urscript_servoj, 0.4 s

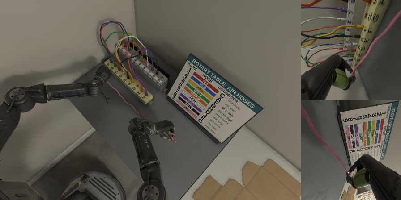R joints 92 21 -113 75 44 -87 57, 617 -247 98, -9 -69 -72, 99 -13 0, 2, tips 15 35 124, 16 58 125, 7 45 63, -10 42 56, -22 42 51. L joints 83 25 -100 66 31 -69 36, 692 272 97, 13 68 -72, -99 16 -2, 0, tips 15 -36 123, 16 -58 124, 7 -45 62, -10 -43 56, -22 -42 51. Torso joints 458. Base. Camera 364 -280 1034, 35 23 -91, 57 -82 1
servoj([1.5984, 0.3673, -1.9777, 1.3145, 0.7735, -1.5246, 0.9931]) # right
rq_move(251) # right
set_thumb([0.015, 0.035, 0.124]) # right
set_index([0.016, 0.058, 0.125]) # right
set_middle([0.007, 0.045, 0.063]) # right
set_ring([-0.010, 0.042, 0.056]) # right
set_little([-0.022, 0.042, 0.051]) # right
servoj([1.4570, 0.4407, -1.7437, 1.1448, 0.5431, -1.1996, 0.6294]) # left
rq_move(254) # left
set_thumb([0.015, -0.036, 0.123]) # left
set_index([0.016, -0.058, 0.124]) # left
set_middle([0.007, -0.045, 0.062]) # left
set_ring([-0.010, -0.043, 0.056]) # left
set_little([-0.022, -0.042, 0.051]) # left
set_torso([0.458])
set_base([0.000, 0.000, 0.0000])

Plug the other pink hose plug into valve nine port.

servoj([1.6985, 0.6417, -1.8793, 1.4522, 0.8647, -1.3580, 0.8769]) # right
rq_move(255) # right
set_thumb([0.018, 0.052, 0.118]) # right
set_index([0.019, 0.040, 0.118]) # right
set_ring([-0.010, 0.043, 0.055]) # right
set_little([-0.021, 0.042, 0.051]) # right
servoj([1.5204, 0.4343, -1.6198, 1.2457, 0.6926, -1.3115, 0.6905]) # left
set_thumb([0.020, -0.067, 0.107]) # left
set_index([0.022, -0.027, 0.107]) # left
set_base([0.000, 0.000, -0.0002])
